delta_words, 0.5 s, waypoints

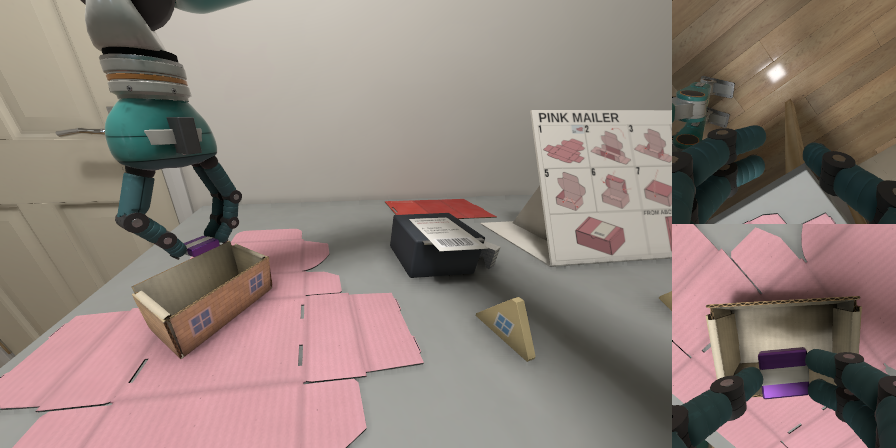R -170 130 240, -1 100 0, 53 0 85, 29, tips 0 -23 145, 12 23 147, -12 24 146. L -385 76 -114, 0 100 0, -85 0 53, 25, tips 0 22 145, 12 -20 146, -12 -21 147. Base. Head -45 25. Camera 1049, 0 42 91, 100 0 0

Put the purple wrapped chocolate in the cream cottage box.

R down 25 away 2 tipaway 0 close 15t500508497i500492497m500494498 L left 1 tipaway 0 open 1t500500501i500500500m500500500
